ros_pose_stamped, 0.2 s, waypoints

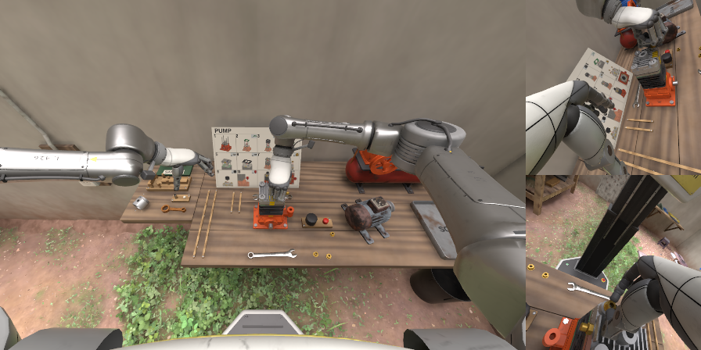R 530 -63 221, 0 -1 -100, -97 23 0, 3, tips 17 37 122, 19 65 125, 7 47 80, -11 44 71. L 548 236 279, 0 0 -100, -62 79 0, 104, tips 9 10 133, 25 -111 135, 7 -113 136, -11 -113 132. Base. Head 0 49. Camera 135 3 781, 66 0 -75, 0 -100 0
right_pose: {position: {x: 0.5297, y: -0.0635, z: 0.2210}, orientation: {x: 0.620, y: -0.785, z: 0.005, w: 0.002}}
right_gripper: {position: 0.0030}
right_thumb: {thumb_x: 0.0174, thumb_y: 0.0370, thumb_z: 0.1224}
right_index: {index_x: 0.0190, index_y: 0.0650, index_z: 0.1245}
right_middle: {middle_x: 0.0071, middle_y: 0.0474, middle_z: 0.0799}
right_ring: {ring_x: -0.0108, ring_y: 0.0436, ring_z: 0.0712}
left_pose: {position: {x: 0.5483, y: 0.2358, z: 0.2794}, orientation: {x: -0.327, y: 0.945, z: -0.001, w: 0.001}}
left_gripper: {position: 0.1037}
left_thumb: {thumb_x: 0.0087, thumb_y: 0.0101, thumb_z: 0.1330}
left_index: {index_x: 0.0247, index_y: -0.1112, index_z: 0.1353}
left_middle: {middle_x: 0.0067, middle_y: -0.1127, middle_z: 0.1356}
left_ring: {ring_x: -0.0113, ring_y: -0.1130, ring_z: 0.1316}
base: {forward: 0.0000, left: 0.0000, turn_left: 0.000}
head: {pan: 0.001, tilt: 0.850}

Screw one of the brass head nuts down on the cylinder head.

right_pose: {position: {x: 0.5298, y: -0.0655, z: 0.2202}, orientation: {x: 0.423, y: -0.906, z: 0.001, w: 0.001}}
right_gripper: {position: 0.0000}
right_thumb: {thumb_x: 0.0174, thumb_y: 0.0420, thumb_z: 0.1204}
right_index: {index_x: 0.0190, index_y: 0.0590, index_z: 0.1215}
right_middle: {middle_x: 0.0071, middle_y: 0.0474, middle_z: 0.0789}
right_ring: {ring_x: -0.0108, ring_y: 0.0433, ring_z: 0.0704}
left_pose: {position: {x: 0.5481, y: 0.2349, z: 0.2797}, orientation: {x: -0.327, y: 0.945, z: 0.000, w: 0.001}}
left_gripper: {position: 0.1031}
left_thumb: {thumb_x: 0.0092, thumb_y: 0.0095, thumb_z: 0.1331}
left_index: {index_x: 0.0247, index_y: -0.1122, index_z: 0.1352}
left_middle: {middle_x: 0.0066, middle_y: -0.1126, middle_z: 0.1358}
left_ring: {ring_x: -0.0113, ring_y: -0.1132, ring_z: 0.1315}
